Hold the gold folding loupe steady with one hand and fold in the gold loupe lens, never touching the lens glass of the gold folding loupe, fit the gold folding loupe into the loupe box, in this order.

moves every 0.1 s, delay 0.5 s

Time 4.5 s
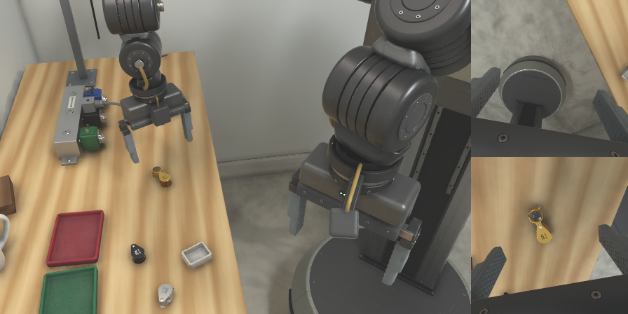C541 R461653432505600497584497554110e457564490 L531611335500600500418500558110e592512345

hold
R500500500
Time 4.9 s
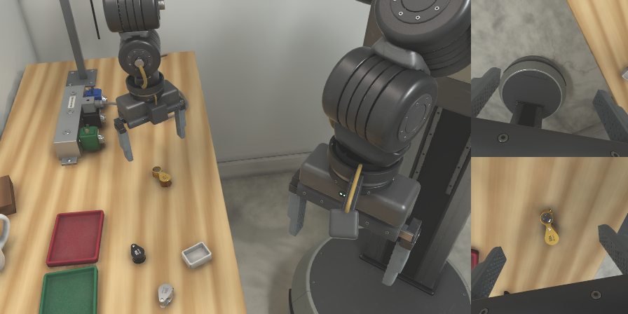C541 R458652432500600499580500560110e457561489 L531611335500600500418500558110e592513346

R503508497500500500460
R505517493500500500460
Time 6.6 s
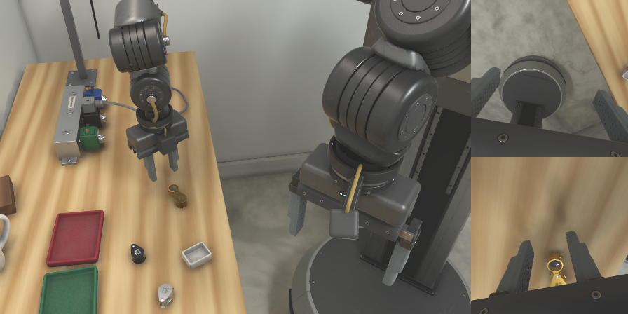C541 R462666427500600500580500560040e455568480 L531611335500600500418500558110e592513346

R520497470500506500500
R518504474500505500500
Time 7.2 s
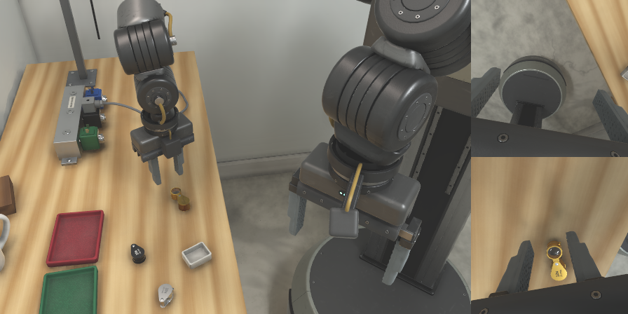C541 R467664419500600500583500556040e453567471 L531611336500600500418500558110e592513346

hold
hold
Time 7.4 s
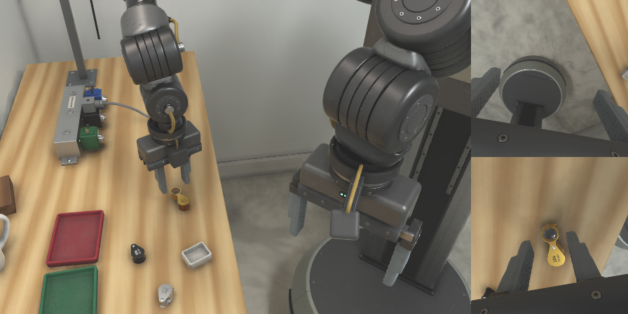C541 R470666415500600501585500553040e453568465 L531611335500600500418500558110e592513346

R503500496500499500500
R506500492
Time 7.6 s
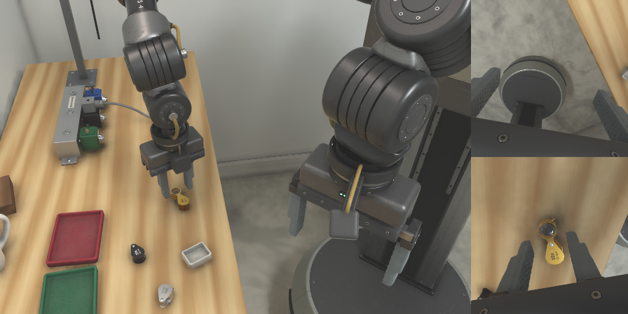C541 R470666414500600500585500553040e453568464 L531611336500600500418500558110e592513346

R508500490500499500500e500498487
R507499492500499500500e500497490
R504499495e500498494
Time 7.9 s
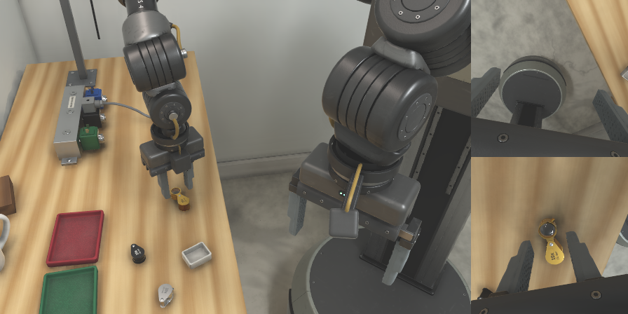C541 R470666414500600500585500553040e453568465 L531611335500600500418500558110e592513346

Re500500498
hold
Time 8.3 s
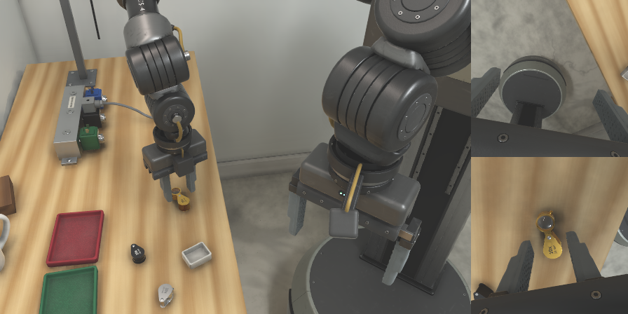C541 R472666412500600500584500554040e453568460 L531611335500600500418500558110e592513346

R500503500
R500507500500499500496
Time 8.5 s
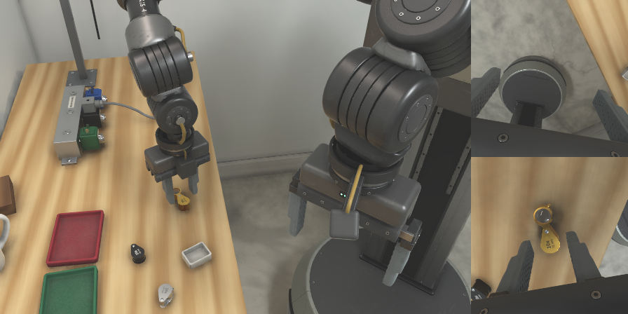C541 R473666411500600500584500554040e453567460 L531611335500600500418500558110e592513346

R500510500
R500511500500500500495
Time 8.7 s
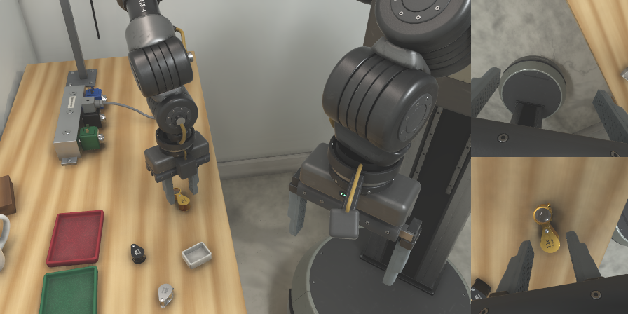C541 R473666411500600500584500554040e453568460 L531611336500600500418500558110e592513346

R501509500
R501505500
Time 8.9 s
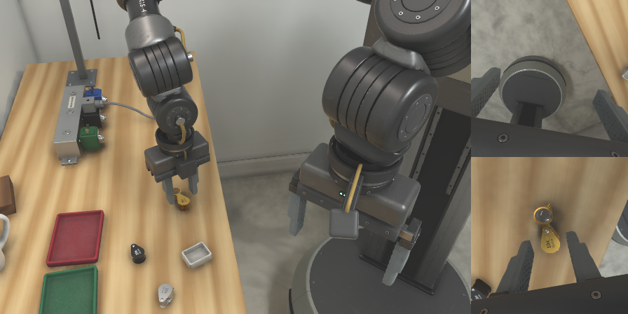C541 R473667411500600500584500554040e453568460 L531611335500600500418500558110e592513346

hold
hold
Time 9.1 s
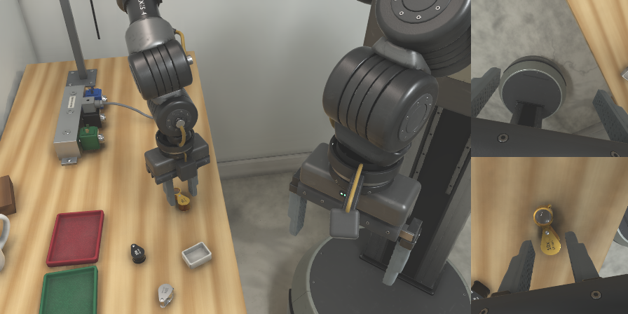C541 R473668411500600500584500555036e453569459 L531611335500600500418500558110e592513346

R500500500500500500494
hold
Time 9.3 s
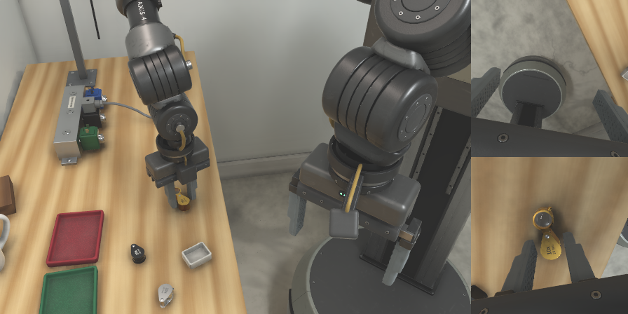C541 R473671411500600500584500554032e453570459 L531611335500600500418500558110e592513346

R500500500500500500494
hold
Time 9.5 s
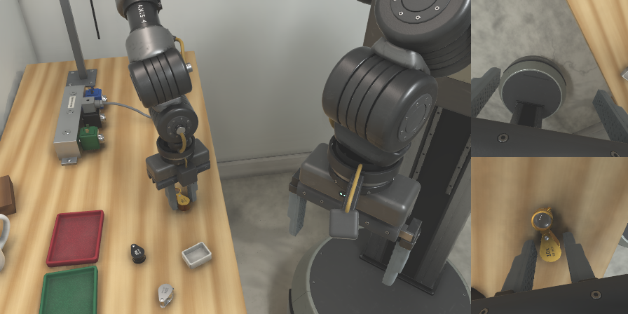C541 R473671411500600500584500554032e453570459 L531611335500600500418500558110e592513346

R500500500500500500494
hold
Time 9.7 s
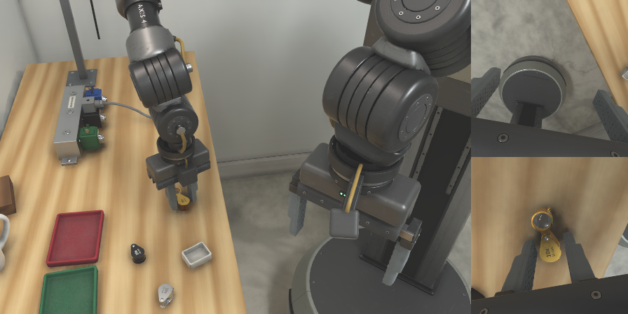C541 R473671411500600500584500554026e453570459 L531611335500600500418500558110e592513346

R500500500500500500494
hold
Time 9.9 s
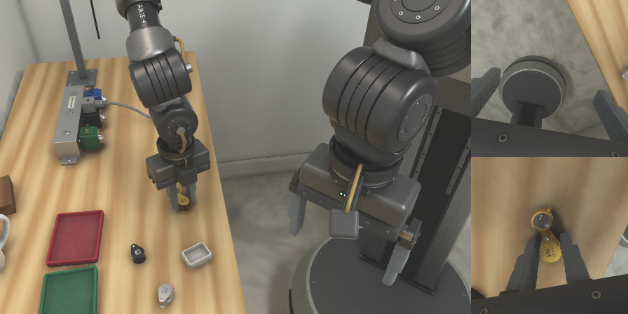C541 R473671411500600500584500554023e453570459 L531611335500600500418500558110e592513346

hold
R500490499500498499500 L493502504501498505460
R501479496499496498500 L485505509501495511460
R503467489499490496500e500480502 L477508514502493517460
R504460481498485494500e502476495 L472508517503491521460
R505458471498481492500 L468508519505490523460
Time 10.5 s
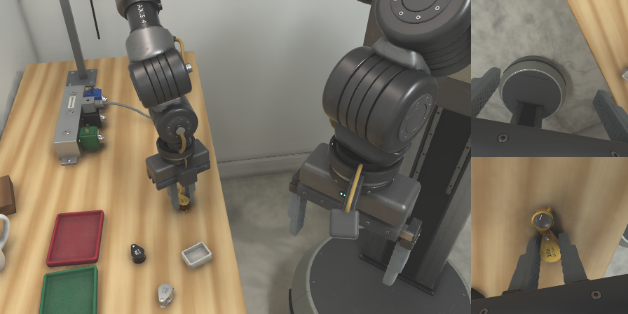C541 R473671411500600500584500554023e453570459 L531611335500600500418500558110e592513346

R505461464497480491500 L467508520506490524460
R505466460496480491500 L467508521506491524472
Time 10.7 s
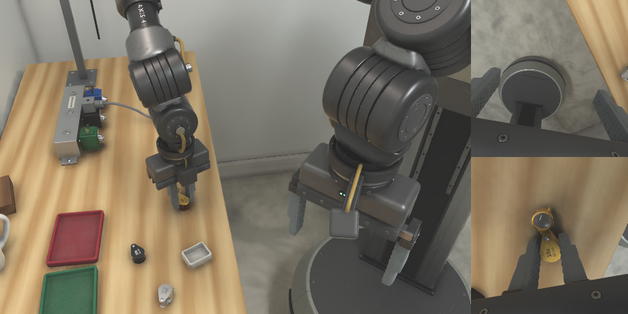C541 R473669411501600500583499556023e453569460 L529612336496600501417496556110e593513344

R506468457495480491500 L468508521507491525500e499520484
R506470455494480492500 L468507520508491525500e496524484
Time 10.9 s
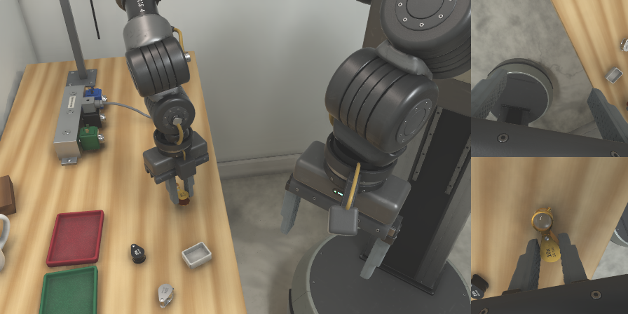C541 R474662408504600499578498562023e453564459 L525613339484599501416486552082e595515340

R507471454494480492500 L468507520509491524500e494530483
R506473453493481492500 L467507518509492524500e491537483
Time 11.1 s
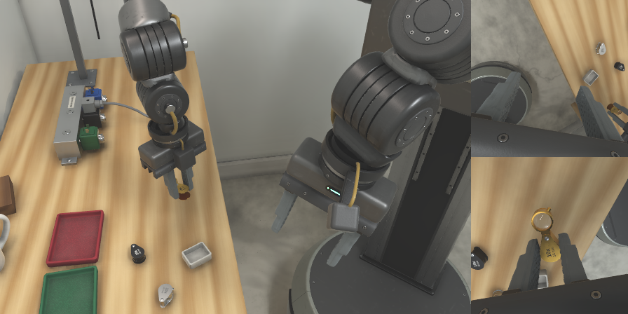C541 R474656404508600498572495569023e454562458 L520615342473596502415475547060e595516338

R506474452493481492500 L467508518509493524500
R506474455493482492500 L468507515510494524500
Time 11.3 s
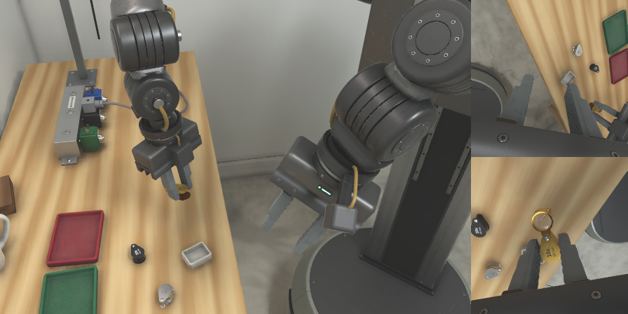C541 R475647394516599497558493581023e455557451 L512617347454589504419456539032e595521332

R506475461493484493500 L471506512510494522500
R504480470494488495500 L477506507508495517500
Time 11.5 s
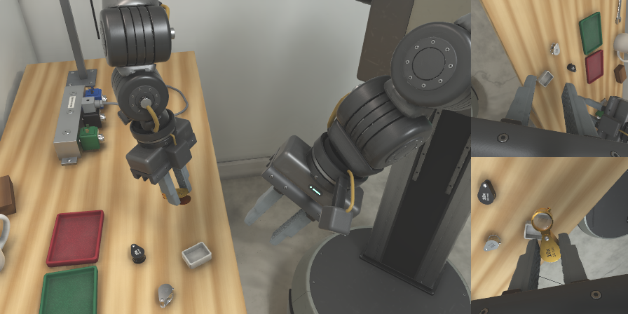C541 R477641385522597496546493588023e456554445 L505618351440579506425441531032e594526329

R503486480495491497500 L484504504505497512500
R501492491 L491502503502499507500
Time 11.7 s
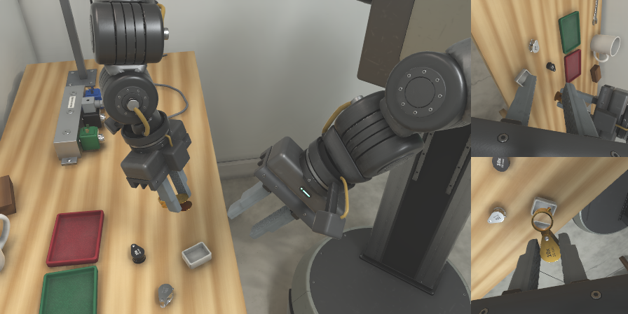C541 R478637378527596495537494593023e458553441 L501619354431572506432432525032e593530328

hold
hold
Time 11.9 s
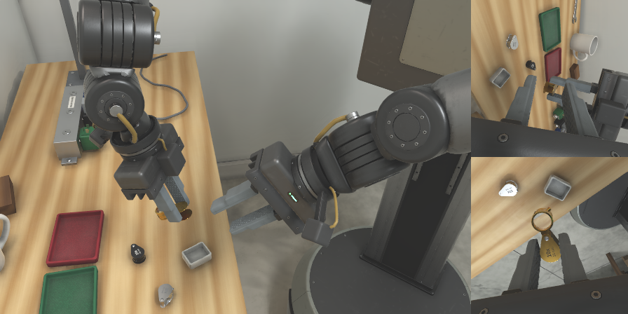C541 R479631367534594495522498598023e462550430 L493621358418556508445418515032e591544323

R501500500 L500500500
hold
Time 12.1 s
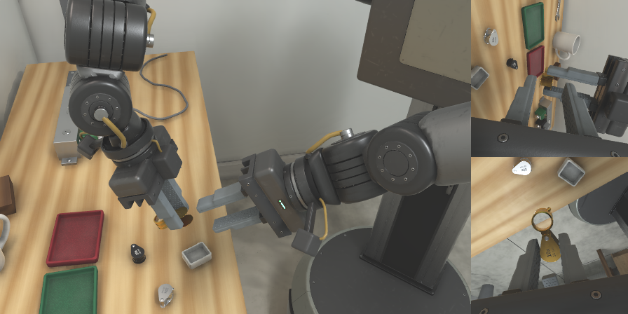C541 R480627362537593494514501599023e463548427 L488622359412547507454412509032e589550322

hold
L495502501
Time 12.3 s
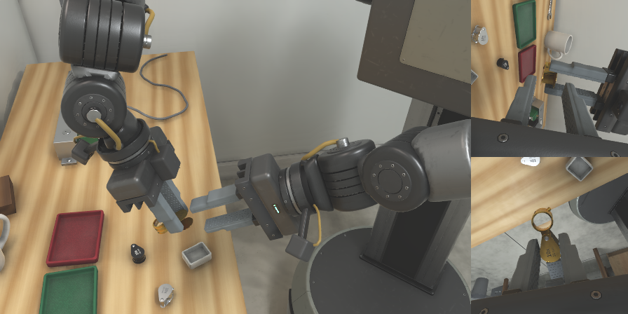C541 R480626360538592493511502599023e464548426 L487622359410543507457410508032e589552322

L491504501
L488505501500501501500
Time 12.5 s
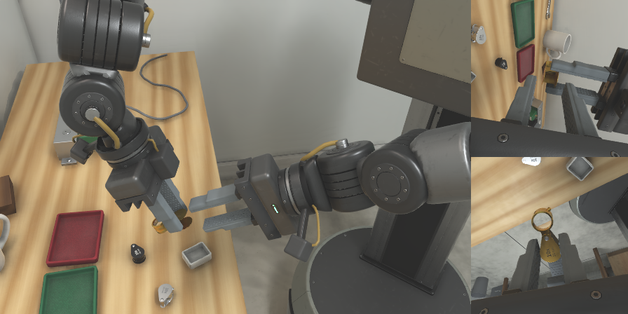C541 R480626360538592493511503599023e464548426 L487622359410543507457410508032e589552322

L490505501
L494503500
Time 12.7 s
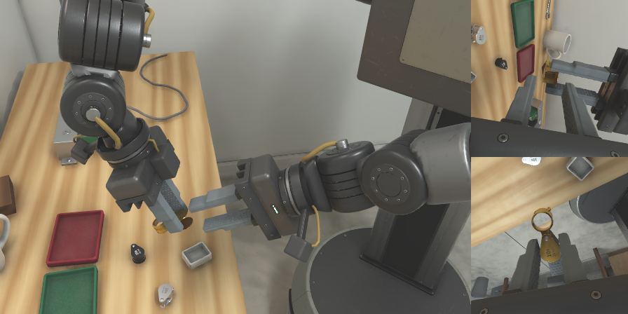C541 R480626360538592493511502599023e464548426 L487622359410543507457410508032e589552322

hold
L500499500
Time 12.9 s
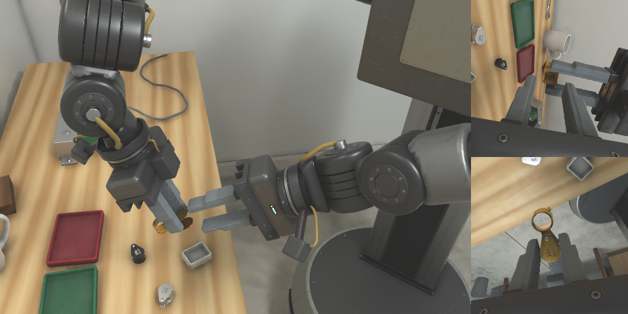C541 R480626360538592493511502599023e464548426 L485623360410543507458410508032e588553323

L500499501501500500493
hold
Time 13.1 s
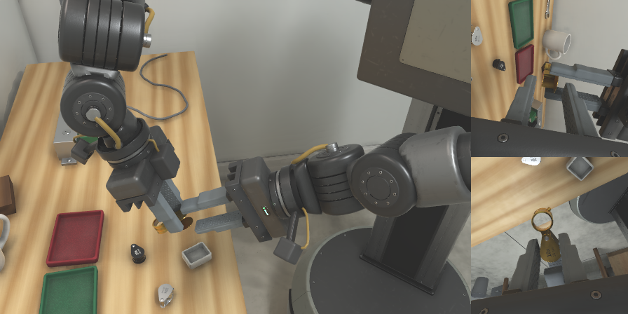C541 R480626360538592493511502599023e464548426 L483624360410543508458410509032e587555323

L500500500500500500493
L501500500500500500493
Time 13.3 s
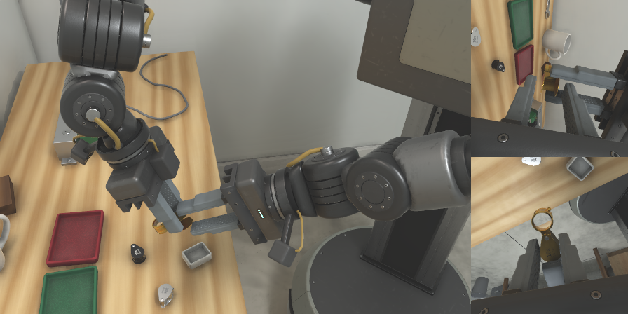C541 R480626360538592493511502599023e464548426 L482624360410542508458410509032e587555324

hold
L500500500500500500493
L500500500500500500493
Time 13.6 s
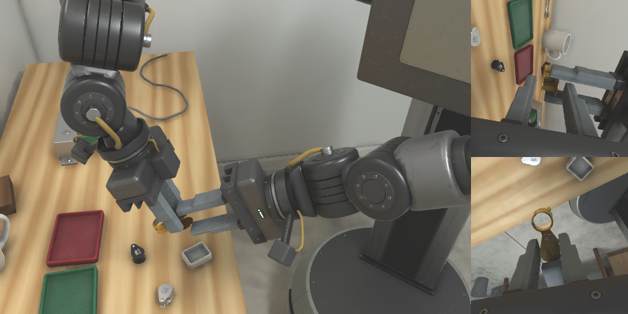C541 R480626360538592493511502599023e464548426 L482624360410542509458409508029e587556324

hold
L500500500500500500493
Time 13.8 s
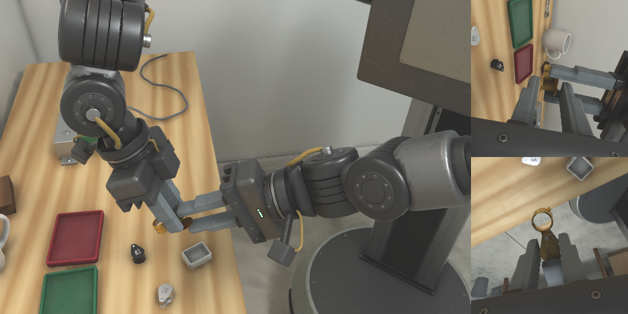C541 R480626360538592493511502599023e464548426 L482624360410542508458410508025e587556324

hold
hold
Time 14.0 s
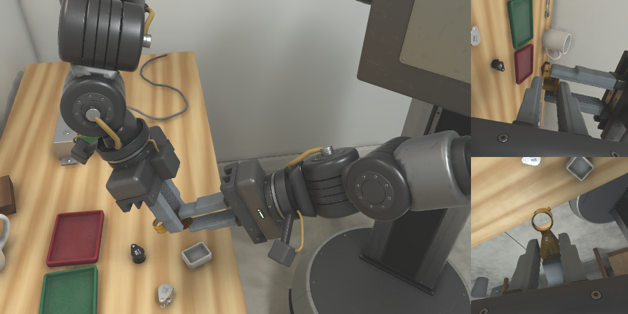C541 R480626360538592493511502599023e464548426 L482624360410542509458410508018e587556324

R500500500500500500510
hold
